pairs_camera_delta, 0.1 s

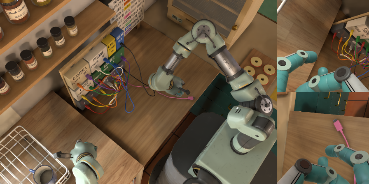R 221 -24 1373, 55 9 83, -70 59 40, 20, tips 0 27 99, 11 7 146, -12 7 147. L -223 204 1050, -29 -17 94, -33 -91 -27, 29, tips 0 -29 102, 17 -9 146, -17 -9 146. Base. Camera 1333, 2 -45 -89

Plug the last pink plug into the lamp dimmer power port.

R: position x=+11 y=+22 z=+33 rotation rx=-0.3 ry=+5.7 rz=+11.1 grip=+1 thumb thumb_x=+0 thumb_y=+1 thumb_z=+2 index index_x=+0 index_y=+0 index_z=+0 middle middle_x=+0 middle_y=+0 middle_z=+0 | L: position x=+0 y=+0 z=+0 grip=+1 thumb thumb_x=+0 thumb_y=+0 thumb_z=+0 index index_x=+0 index_y=+1 index_z=+0 middle middle_x=+0 middle_y=+0 middle_z=+0 | base forward=+0 left=+0 turn_left=+0.0
